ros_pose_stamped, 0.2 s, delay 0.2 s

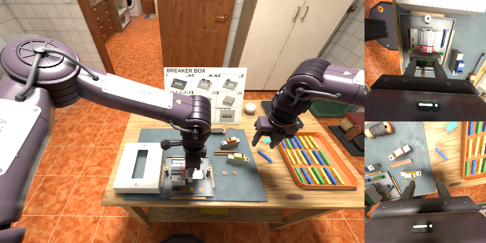R 459 -300 174, 0 0 -100, -14 -99 0, 54. L 403 -31 112, -1 0 -100, 100 0 -1, 42. Base. Camera 136 -1 650, 67 1 -74, 1 -100 0
right_pose: {position: {x: 0.4586, y: -0.3003, z: 0.1737}, orientation: {x: 0.998, y: -0.069, z: -0.001, w: 0.000}}
right_gripper: {position: 0.0540}
left_pose: {position: {x: 0.4031, y: -0.0308, z: 0.1117}, orientation: {x: -0.708, y: -0.707, z: 0.001, w: 0.003}}
left_gripper: {position: 0.0420}
base: {forward: 0.0000, left: 0.0000, turn_left: 0.000}

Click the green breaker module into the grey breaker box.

right_pose: {position: {x: 0.4581, y: -0.3006, z: 0.1738}, orientation: {x: 0.998, y: -0.068, z: -0.001, w: 0.000}}
left_pose: {position: {x: 0.4035, y: -0.0306, z: 0.1080}, orientation: {x: -0.708, y: -0.706, z: 0.000, w: 0.002}}
left_gripper: {position: 0.0321}
